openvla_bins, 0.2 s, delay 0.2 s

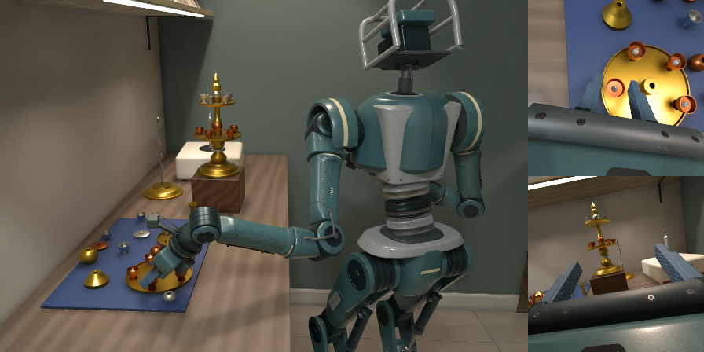R 227 -109 1508, -91 -41 4, 18 -31 93, 110. L -258 231 1008, -65 62 44, 33 -29 90, 38. Base. Camera 577, 0 -95 -31

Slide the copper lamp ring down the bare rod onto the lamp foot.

128 128 128 128 128 128 255 111 113 143 129 141 134 132 128 128 128
